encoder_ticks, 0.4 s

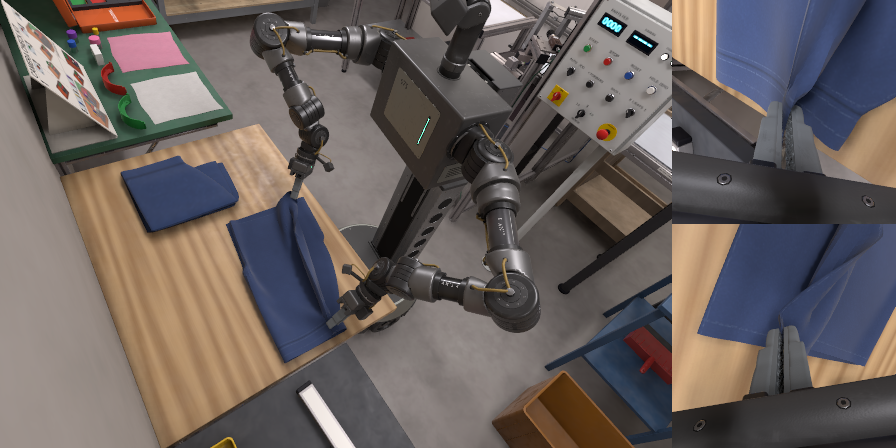R joints 97 15 -126 127 -39 -41 -128, 439 -51 68, 37 36 -86, 61 60 52, 3. L joints 87 65 -122 123 -29 -52 -140, 505 390 50, 64 7 -76, -76 -8 -65, 6. Torso joints 732. Base. Camera 841 692 1048, -39 -48 -79, -89 43 18
3150,2222,616,3497,1606,1587,592,3,3036,2782,654,3452,1723,1461,459,6,732,0,0,2048

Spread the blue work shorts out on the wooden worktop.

3073,2223,622,3519,1578,1502,590,0,2995,2793,647,3462,1793,1432,404,7,732,0,0,2048
